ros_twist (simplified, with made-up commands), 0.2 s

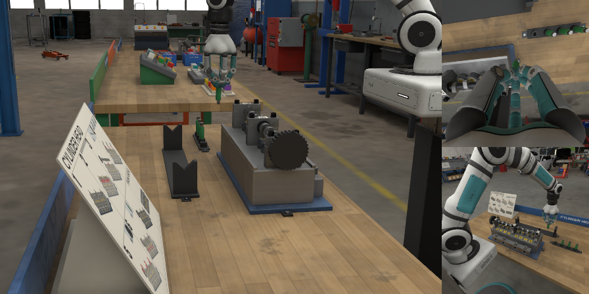R 561 -280 233, 1 0 -100, -87 -49 -1, 5, tips 0 -9 146, 10 -3 146, 6 9 147, -6 9 146, -9 -3 147. Base. Camera 825 1316 466, -16 -95 -26, -99 17 1

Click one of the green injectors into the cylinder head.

twist: {linear: {x: -0.087, y: 0.203, z: 0.085}, angular: {x: 0.00, y: 0.01, z: 0.04}}
gripper: {position: 0.011}
thumb: {thumb_x: 0.000, thumb_y: 0.000, thumb_z: 0.000}
index: {index_x: 0.000, index_y: 0.000, index_z: 0.000}
middle: {middle_x: 0.000, middle_y: 0.000, middle_z: 0.000}
ring: {ring_x: 0.000, ring_y: 0.000, ring_z: 0.000}
little: {little_x: 0.000, little_y: 0.000, little_z: 0.000}
cmd_vel: {linear: {x: 0.000, y: 0.000}, angular: {z: 0.00}}
